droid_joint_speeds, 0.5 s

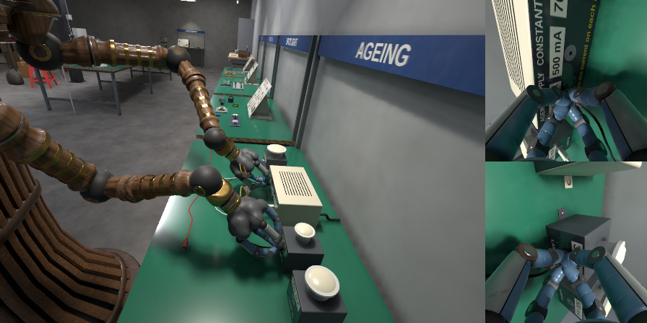R joints -62 33 86 116 158 68 -152, 742 -359 66, 69 -29 -66, 16 -83 53, 4, tips 0 -17 176, 5 -4 170, -3 7 171, -17 4 177. L joints 15 91 -123 95 -151 57 -28, 833 -39 66, 75 -11 -66, -56 -64 -53, 5, tips 0 17 177, 6 4 171, -3 -7 172, -17 -4 177. Torso joints 293. Camera 468 -770 586, 29 83 -48, 95 -29 8

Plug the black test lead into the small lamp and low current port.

[-0.08, -0.03, 0.05, 0.06, 0.01, 0.02, 0.02, 1.00, 0.000, 0.000, 0.000, 0.000, 0.000, 0.000, 0.000, 0.000, 0.000, 0.000, 0.000, 0.000, 0.03, 0.01, 0.00, 0.08, -0.03, 0.05, 0.03, 1.00, 0.000, 0.000, 0.000, 0.000, 0.000, 0.000, 0.000, 0.000, 0.000, 0.000, 0.000, 0.000, 0.000]
